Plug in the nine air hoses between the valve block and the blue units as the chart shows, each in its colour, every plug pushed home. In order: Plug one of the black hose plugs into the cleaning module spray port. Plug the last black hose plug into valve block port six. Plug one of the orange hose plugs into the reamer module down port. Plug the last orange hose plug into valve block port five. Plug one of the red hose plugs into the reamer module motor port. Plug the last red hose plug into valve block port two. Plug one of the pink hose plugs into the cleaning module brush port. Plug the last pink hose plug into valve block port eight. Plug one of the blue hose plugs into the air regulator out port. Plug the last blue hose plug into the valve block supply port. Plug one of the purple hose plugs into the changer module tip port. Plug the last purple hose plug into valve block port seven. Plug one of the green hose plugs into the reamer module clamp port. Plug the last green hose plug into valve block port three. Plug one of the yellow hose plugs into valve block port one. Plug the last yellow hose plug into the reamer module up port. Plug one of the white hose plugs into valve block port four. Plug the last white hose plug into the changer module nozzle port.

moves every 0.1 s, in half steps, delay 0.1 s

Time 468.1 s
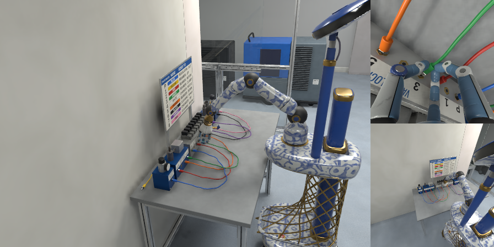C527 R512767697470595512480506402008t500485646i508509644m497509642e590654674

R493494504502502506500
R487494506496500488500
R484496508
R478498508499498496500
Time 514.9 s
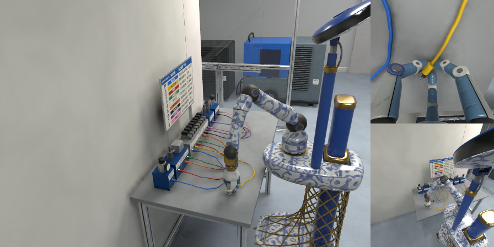C527 R544778575500600500555500417014t500482646i508506647m486508645e576653617

Rt500528484i470481472m531482476
R502500499t500522488i478484481m519487486
hold
hold
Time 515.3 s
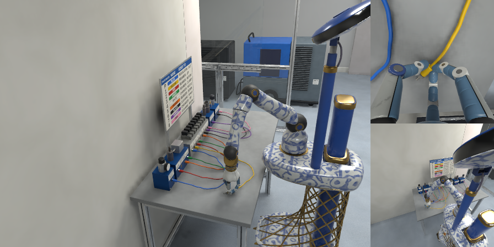C527 R544778575500600500555500417006t500484646i504505644m493507642e576653616

hold
Rt500519490i481486484m516488489
Rt500509495i495494494m504495497
Rt500496500i511503501m491503503
Rt500492501i516507502m486506504
Rt500492501i518507503m484506505
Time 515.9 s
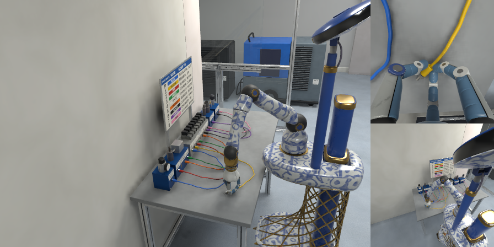C527 R544778575500600500555500417012t500481646i508507644m490508643e576653616

Rt500493501i514506502m489504503
Rt500495501i504502501m496502501
hold
Ri498499500m498501500
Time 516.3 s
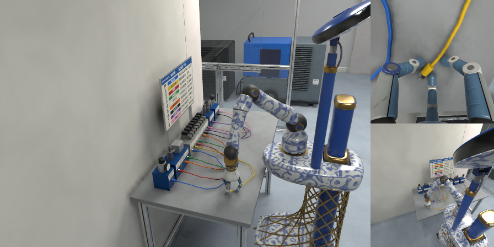C527 R544778575500600500555500417035t500474647i523513647m479512646e576653616

Rt500502499i496498498m503498499
Rt500507498i492496497m508495497
Rt500511497i488494495m513493495
Rt500499501i502501501m497502501
R500498500
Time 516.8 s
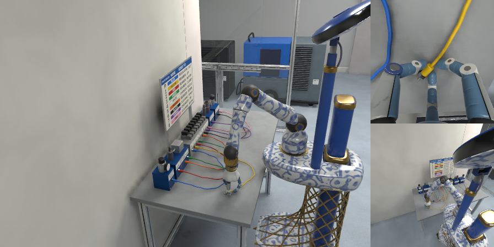C527 R544778575500600500555500417018t500481645i514509644m487508644e576653616

R500492500t500494502m491505503
R494492499500504500500t500496501m496502501
R489496499498508501500t500499500
R487502497498508501500
